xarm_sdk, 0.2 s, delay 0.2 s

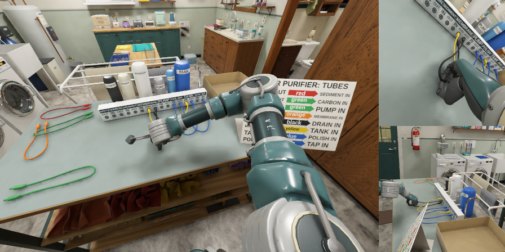R 545 -181 856, 0 0 -100, 95 -30 0, 0, tips 18 37 106, 19 54 108, 6 44 69, -10 40 61, -21 39 55. Base. Head -36 43. Camera 120 -53 1379, 59 -43 -68, -59 -81 0
arm.set_servo_cartesian([544.8, -181.3, 855.8, 179.8, -0.3, 72.4])
arm.set_gripper_position(0)
arm.move_thumb(18.0, 37.3, 106.2)
arm.move_index(19.3, 54.4, 107.6)
arm.move_middle(6.4, 43.8, 68.8)
arm.move_ring(-9.6, 40.1, 60.9)
arm.move_little(-20.6, 39.1, 54.9)
base.move(0.0, 0.0, 0.0)
head.move(-35.9, 42.9)

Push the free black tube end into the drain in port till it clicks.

arm.set_servo_cartesian([543.5, -180.9, 865.4, 180.1, -0.2, 72.4])
arm.move_thumb(18.0, 45.3, 102.2)
arm.move_index(20.3, 46.4, 103.6)
arm.move_middle(6.4, 43.8, 63.9)
arm.move_ring(-9.6, 41.0, 57.4)
arm.move_little(-21.0, 40.4, 51.7)
base.move(0.1, 0.2, 0.0)
